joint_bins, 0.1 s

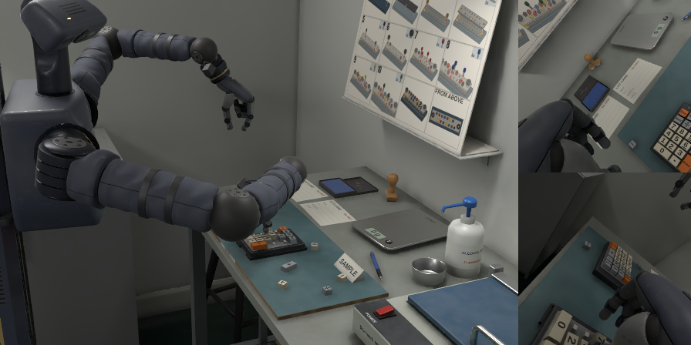R joints 79 31 -89 89 114 -52 -52, 505 4 63, -1 14 -99, -12 98 14, 14, tips 15 26 125, 15 67 125, 6 44 74, -10 40 66, -21 39 59. L joints 135 68 -124 115 89 -63 35, 502 297 222, -8 2 -100, -97 21 8, 11, tips 15 -28 125, 15 -65 126, 6 -44 74, -10 -40 66, -21 -39 59. Torso joints 577. Base. Camera 143 -1485 793, 21 91 -36, 97 -23 1

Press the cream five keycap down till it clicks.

126 128 128 127 127 129 126 36 128 128 128 128 128 128 128 128 128 128 128 128 128 128 128 128 128 128 127 128 128 128 29 128 128 128 128 128 128 128 128 128 128 128 128 128 128 128 128 128 128 128
